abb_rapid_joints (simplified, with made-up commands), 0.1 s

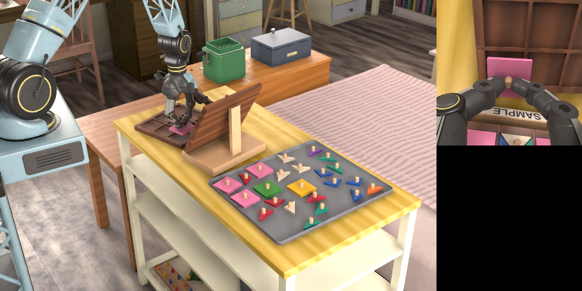R joints -25 41 3 119 -4 20 7, 551 257 72, 0 0 -100, 91 40 0, 6, tips 0 -17 176, 30 126 156, 0 12 178, -30 125 156. Torso joints 575. Base. Camera -34 -1352 983, 35 79 -51, 90 -43 -4
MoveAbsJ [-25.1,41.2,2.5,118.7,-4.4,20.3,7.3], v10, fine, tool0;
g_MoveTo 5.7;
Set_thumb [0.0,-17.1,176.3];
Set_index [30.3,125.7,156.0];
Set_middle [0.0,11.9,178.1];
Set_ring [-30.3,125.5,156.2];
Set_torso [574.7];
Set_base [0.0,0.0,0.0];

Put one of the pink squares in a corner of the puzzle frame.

MoveAbsJ [-26.6,41.3,1.4,119.0,-4.7,19.8,8.2], v60, fine, tool0;
g_MoveTo 0.0;
Set_thumb [0.0,-8.8,173.3];
Set_index [30.3,127.6,154.1];
Set_middle [0.0,-0.3,172.6];
Set_ring [-30.3,128.3,153.2];
Set_base [0.3,0.0,0.0];
